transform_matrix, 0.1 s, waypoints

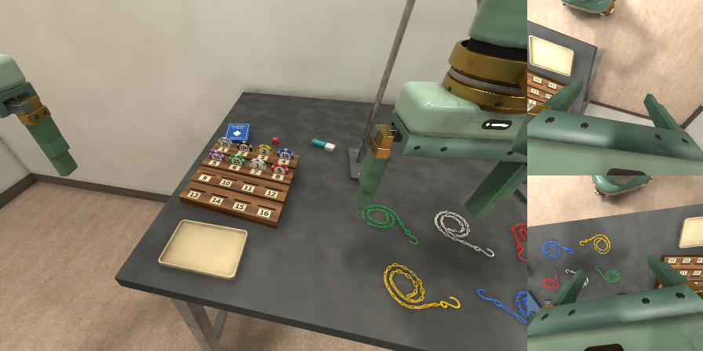R 456 -146 180, -1 0 -100, 0 100 0, 110. L 469 337 187, -2 0 -100, 0 100 0, 110. Camera 261 8 375, 75 7 -66, 10 -100 0
right matrix: -1.000 0.000 -0.009 0.456 0.000 1.000 -0.001 -0.146 0.009 -0.001 -1.000 0.180; gripper: 0.110
left matrix: -1.000 -0.001 -0.024 0.469 -0.001 1.000 -0.001 0.337 0.024 -0.001 -1.000 0.187; gripper: 0.110

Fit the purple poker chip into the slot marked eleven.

right matrix: -1.000 0.000 -0.001 0.456 0.000 1.000 0.000 -0.146 0.001 0.000 -1.000 0.161
left matrix: -1.000 -0.001 0.000 0.474 -0.001 1.000 0.000 0.339 0.000 0.000 -1.000 0.160
